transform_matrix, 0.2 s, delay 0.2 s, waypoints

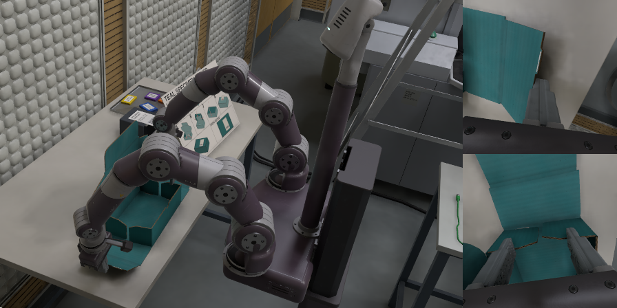R 462 -117 87, 2 0 -100, -100 -5 -2, 73. L 441 279 39, 2 -26 -96, -6 96 -26, 0. Base. Camera -132 1134 1125, 23 -80 -55, -93 -35 11
right matrix: 0.051 -0.999 0.019 0.462 -0.999 -0.051 -0.001 -0.117 0.002 -0.019 -1.000 0.087; gripper: 0.073
left matrix: -0.998 -0.065 0.016 0.441 -0.067 0.963 -0.262 0.279 0.002 -0.262 -0.965 0.039; gripper: 0.000
base: 0.000 0.000 0.000

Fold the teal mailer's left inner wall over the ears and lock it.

right matrix: 0.050 -0.999 0.008 0.462 -0.999 -0.050 0.002 -0.118 -0.002 -0.008 -1.000 0.075; gripper: 0.074
left matrix: -0.998 -0.065 0.012 0.445 -0.066 0.969 -0.237 0.231 0.003 -0.237 -0.971 0.065
